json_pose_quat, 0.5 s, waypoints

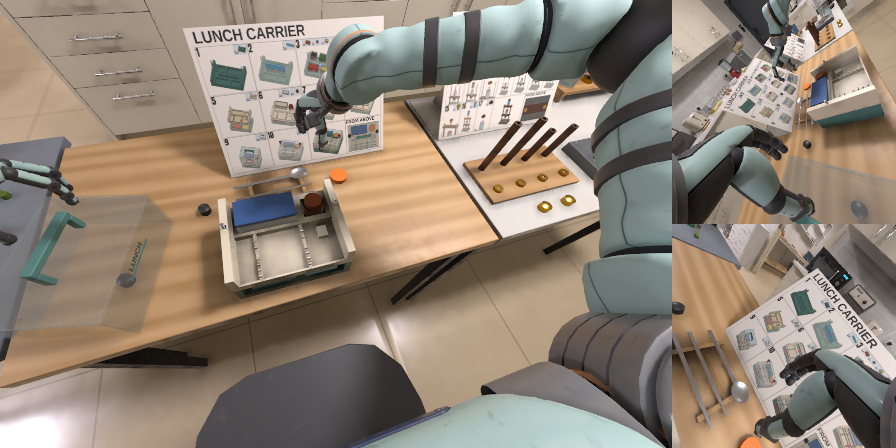R 592 -110 152, -1 0 -100, 93 36 -1, 56, tips 13 5 105, 18 73 105, 4 73 105. L 451 284 211, 0 -1 -100, -67 74 0, 61, tips 13 -3 104, 18 -76 105, 3 -76 106. Base. Camera 187 -19 509, 47 -20 -86, -28 -96 7
{"right": {"position": [0.592, -0.110, 0.152], "rotation": [0.006, -0.565, -0.825, 0.003], "gripper": 0.056, "thumb": [0.013, 0.005, 0.105], "index": [0.018, 0.073, 0.105], "middle": [0.004, 0.073, 0.105]}, "left": {"position": [0.451, 0.284, 0.211], "rotation": [0.002, 0.361, -0.933, 0.002], "gripper": 0.061, "thumb": [0.013, -0.003, 0.104], "index": [0.018, -0.076, 0.105], "middle": [0.003, -0.076, 0.106]}, "base": [0.000, 0.000, 0.000]}

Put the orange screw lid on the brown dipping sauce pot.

{"right": {"position": [0.589, -0.112, 0.152], "rotation": [0.005, -0.565, -0.825, 0.000], "index": [0.018, 0.074, 0.105]}, "left": {"position": [0.448, 0.281, 0.213], "rotation": [-0.001, 0.361, -0.933, 0.002], "gripper": 0.060}, "base": [-0.060, -0.021, -0.002]}
